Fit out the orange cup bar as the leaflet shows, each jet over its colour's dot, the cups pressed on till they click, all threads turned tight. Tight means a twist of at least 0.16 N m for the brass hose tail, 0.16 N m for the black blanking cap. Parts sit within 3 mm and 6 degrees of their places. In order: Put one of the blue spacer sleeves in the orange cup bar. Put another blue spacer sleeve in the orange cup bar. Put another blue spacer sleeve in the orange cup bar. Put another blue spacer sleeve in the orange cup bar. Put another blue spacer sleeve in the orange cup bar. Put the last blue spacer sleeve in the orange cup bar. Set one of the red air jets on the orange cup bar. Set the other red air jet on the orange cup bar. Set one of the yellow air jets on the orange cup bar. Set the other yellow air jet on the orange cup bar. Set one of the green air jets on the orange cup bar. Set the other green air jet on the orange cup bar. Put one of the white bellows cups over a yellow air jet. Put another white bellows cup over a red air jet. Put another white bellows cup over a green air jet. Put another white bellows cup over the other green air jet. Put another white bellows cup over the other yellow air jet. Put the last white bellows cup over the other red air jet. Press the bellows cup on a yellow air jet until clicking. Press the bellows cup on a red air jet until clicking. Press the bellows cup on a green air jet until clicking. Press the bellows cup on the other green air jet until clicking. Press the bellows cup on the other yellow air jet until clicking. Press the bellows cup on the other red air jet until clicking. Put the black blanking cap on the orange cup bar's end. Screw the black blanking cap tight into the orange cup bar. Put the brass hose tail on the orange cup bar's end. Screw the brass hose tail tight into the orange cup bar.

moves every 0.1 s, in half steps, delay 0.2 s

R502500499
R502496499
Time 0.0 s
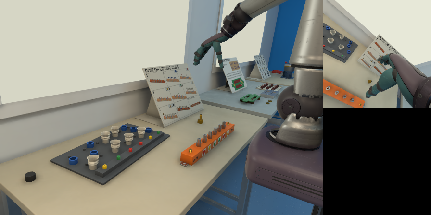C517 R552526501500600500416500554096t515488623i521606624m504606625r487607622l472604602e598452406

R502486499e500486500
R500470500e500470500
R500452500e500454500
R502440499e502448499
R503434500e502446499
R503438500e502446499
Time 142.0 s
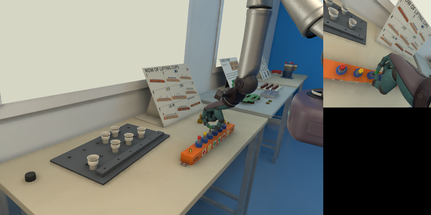C517 R555586468500600500440500580002t518534606i519557608m507545564r490542558l479541553e577447447

R502504499
R502498499
hold
hold
hold
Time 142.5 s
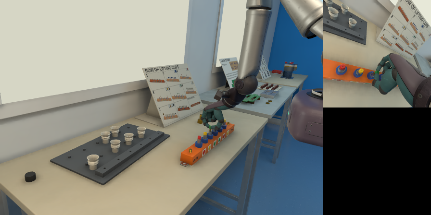C517 R555587468499600500441500580002t518534606i519557608m507545564r490542558l479541553e577447447

hold
hold
R503492498t501503499r500501500
R503486498
R502486499
hold
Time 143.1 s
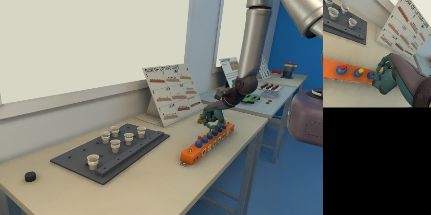C517 R556586468500600500441500580002t518534606i519557608m507545564r490542558l479541553e577447447

hold
hold
R503498500
hold
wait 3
R503502500
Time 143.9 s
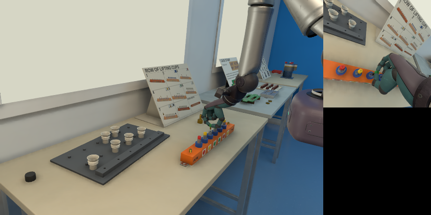C517 R556585468500600500441500580002t518534606i519557608m507545564r490542558l479541553e578445446

R503504500
R503508500
R503508500
R503508500
R502506499
R502504499
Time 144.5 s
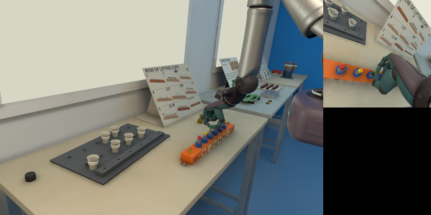C517 R556586468500600500441500580002t518534606i519557608m507545564r490542558l479541553e578446447

R502504499
R502504499
R502504499
R502506499
R502510499
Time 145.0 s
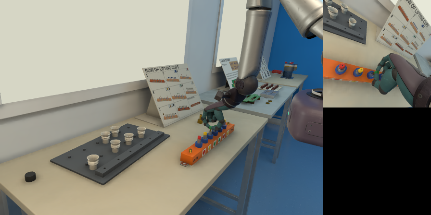C517 R556587468500600500441500580002t518534606i519557608m507545564r490542558l479541553e577448447

R502512499
R502510499
hold
hold
hold
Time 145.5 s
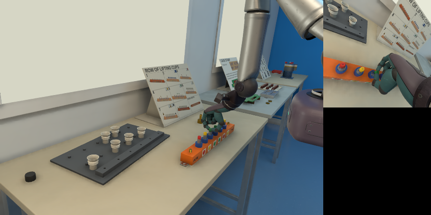C517 R556589468500600500441500580002t518534606i519557608m507545564r490542558l479541553e576450449

hold
R502500499500498500500t500501499i500498499
Rt500499500i500501500
Rt500497500i500503500
R503498500500498500500t500495501i500504500
R503494500t499493501i499508500m500499503r500500502l500500502
R502484499t499497500i499506500m500499505l500500503
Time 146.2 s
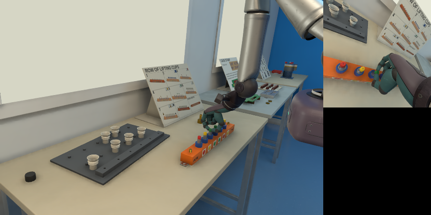C517 R556589468500600500440500580005t518532606i519559608m507545564r490542558l479541553e576450449

R502474499m500499507r500497504l500499503
R502460499m499500506r500498504l500500503
R502452499500502500500r500499502l500500502
R502454499m500500502r500500502l500500502
R502464499500502500500r500500502
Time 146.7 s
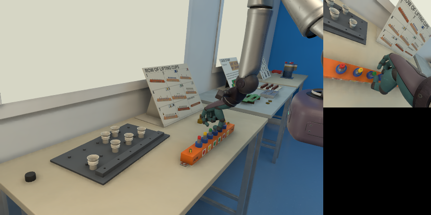C517 R556585468500600500439500579012t517528606i518566608m506544572r490540562l478540556e578447447

R502478499m500500501
Rr500500502l500500501
Rr500500502
Rl501499501
Rl501499501
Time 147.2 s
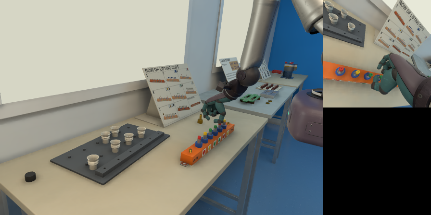C517 R556579468500600500440500580012t517528606i518566608m506544574r490540565l478540558e581440441

hold
Rt500499501i500501502m500500501
Rt501494509i499509511m500501512
Rt501479517i499523516m499509532
Rt500468516i502530514m499538547
Rt498468508i506528505m500559537
Rt497481500m501551517
Rt498491498i505507498m501529502
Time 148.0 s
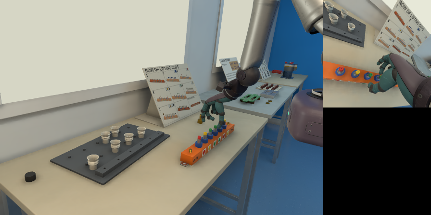C517 R556579468500600500440500580063t518502625i518595626m505564617r490540566l479539559e581440441

hold
hold
R481500501500504500500t499507501i500496500m500495500
R461502504500508500500t500516501i500489500m500488500
R438504506500510500500t500515501m500488500
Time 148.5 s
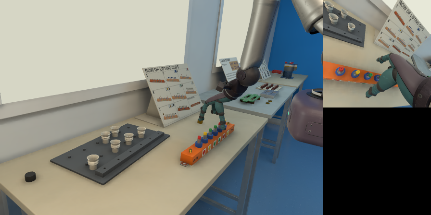C517 R556579468500600500440500580096t515488623i524603625m506606625r490540566l479539559e581440441

R423504507500514500500t500511500i500494499m500488500
R413504506501514502500t500512500i500492499m500488500
R409504507501516502500t500514500i500489500m500488500
R409504507500516500500i500489500m500488500
R407504508502516499500t500503500i500490500m500495500
